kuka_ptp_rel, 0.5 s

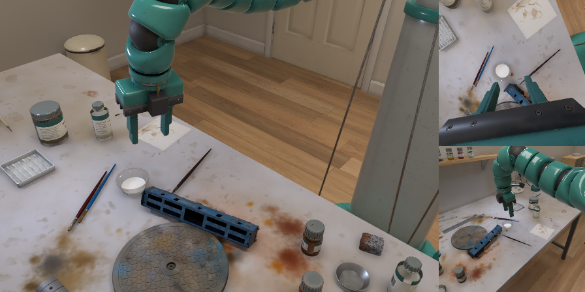R joints -20 11 26 18 35 -37 -72, 650 -315 138, 0 -17 -98, -96 28 -5, 53. Torso joints 807. Camera 1011 200 569, -59 -54 -60, -68 74 0

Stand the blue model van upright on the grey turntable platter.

PTP_REL {A1 -13.69, A2 -0.99, A3 -0.90, A4 -1.08, A5 -4.32, A6 2.10, A7 -11.17}
SET_torso({t1 2.6})
